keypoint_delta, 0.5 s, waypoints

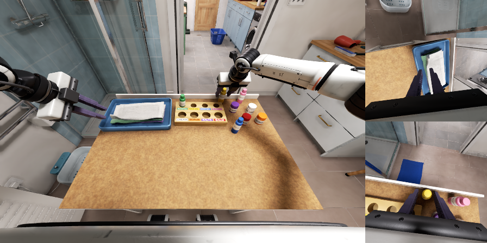R 220 414 547, 0 88 47, 100 -1 1, 52. L -315 341 332, 21 88 43, -2 -43 90, 24. Base. Head 0 50. Camera 473, 0 77 64, 100 0 0

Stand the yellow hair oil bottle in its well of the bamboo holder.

R500505500505501501496501501 L500500500 B500500500
